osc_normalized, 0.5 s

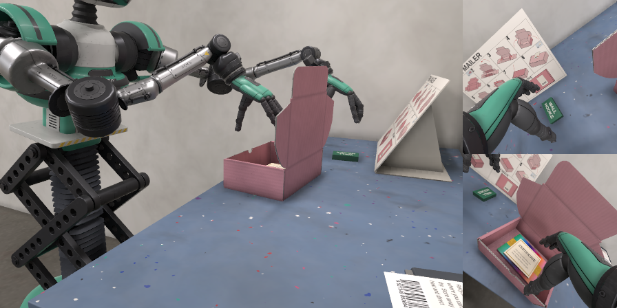R 559 90 920, 2 5 -100, 99 15 2, 96, tips 15 -10 123, 21 102 125, 4 104 126, -12 104 122, -28 102 104. L 696 404 915, 1 -6 -100, -100 -4 -1, 96, tips 15 12 123, 21 -103 125, 4 -105 126, -12 -106 122, -28 -104 103. Base. Camera 905 -760 1089, -43 87 -25, 89 45 1

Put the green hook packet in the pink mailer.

[0.000, 0.000, 0.000, 0.000, 0.000, 0.000, -1.00, 0.000, 0.000, 0.000, 0.000, 0.000, 0.000, 0.000, 0.000, 0.000, 0.000, 0.000, 0.000, 0.000, 0.000, 0.000, 0.148, 0.065, -0.382, -0.006, 0.020, 0.104, -1.00, 0.000, 0.000, 0.000, 0.000, 0.000, 0.000, 0.000, 0.000, 0.000, 0.000, 0.000, 0.000, 0.000, 0.000, 0.000, 0.000, 0.000, 0.000]
